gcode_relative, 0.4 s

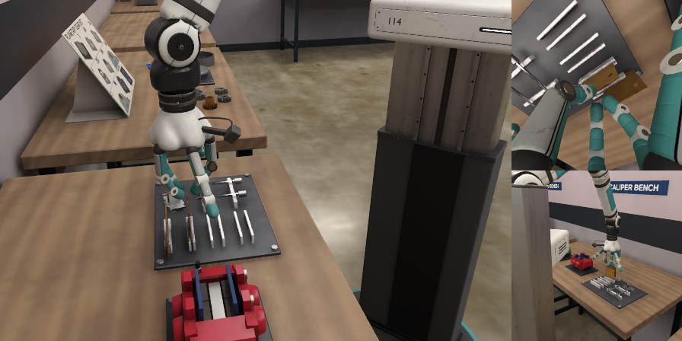R 579 -231 105, 0 0 -100, 75 -67 0, 13, tips 0 -14 147, 113 -37 129, 9 12 147, -9 12 146, -113 -36 129. Base. Camera 1065 306 499, -70 -55 -45, -61 79 -1

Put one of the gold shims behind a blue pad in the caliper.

G91 G1 X0.5 Y-0.9 Z-18.6 A0.0 B0.0 C0.0 S12.9
